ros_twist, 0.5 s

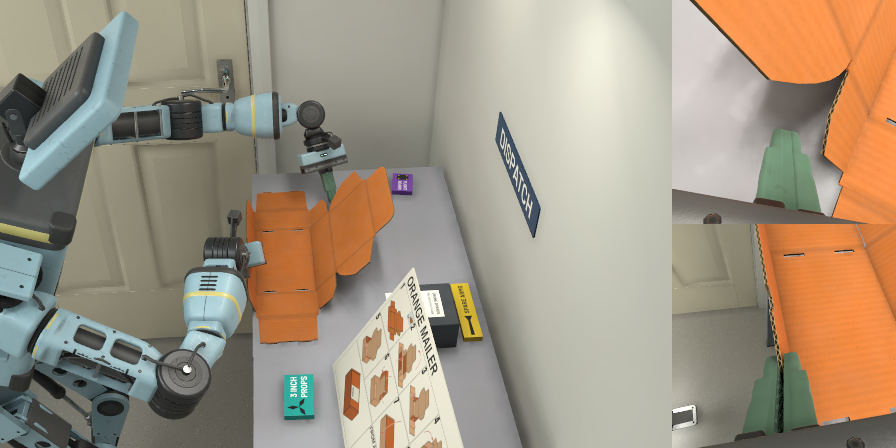R 456 106 909, 17 66 -73, 97 0 23, 3. L 663 343 890, 21 -54 -82, -96 -29 -6, 0. Base. Camera 540 -1266 2200, 6 75 -65, 100 -8 0

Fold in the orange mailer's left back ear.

right_twist: {linear: {x: -0.001, y: 0.001, z: 0.006}, angular: {x: 0.02, y: -0.02, z: 0.01}}
right_gripper: {position: 0.000}
left_twist: {linear: {x: -0.040, y: -0.027, z: -0.005}, angular: {x: 0.02, y: 0.02, z: 0.00}}
left_gripper: {position: 0.000}
cmd_vel: {linear: {x: 0.001, y: 0.001}, angular: {z: 0.000}}
